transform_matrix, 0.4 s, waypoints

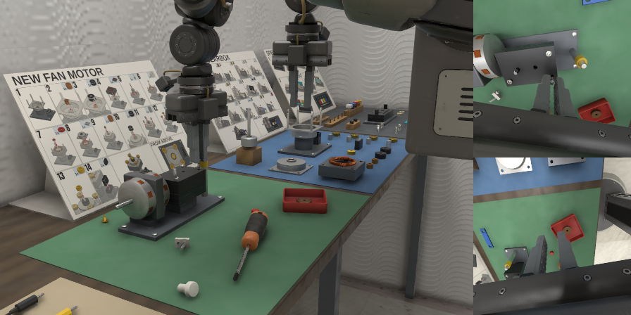R 391 -186 197, 0 0 -100, -100 -7 0, 18. L 531 -11 107, 0 0 -100, -39 -92 0, 8. Base. Camera 57 739 345, 45 -86 -26, -89 -46 -1
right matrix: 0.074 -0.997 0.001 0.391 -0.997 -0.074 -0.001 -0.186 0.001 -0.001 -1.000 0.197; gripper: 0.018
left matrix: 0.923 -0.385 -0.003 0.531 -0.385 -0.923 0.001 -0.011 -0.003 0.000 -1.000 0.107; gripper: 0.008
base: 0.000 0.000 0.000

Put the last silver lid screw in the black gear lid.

left matrix: 0.923 -0.385 -0.003 0.531 -0.385 -0.923 0.000 -0.011 -0.003 0.001 -1.000 0.102; gripper: 0.000
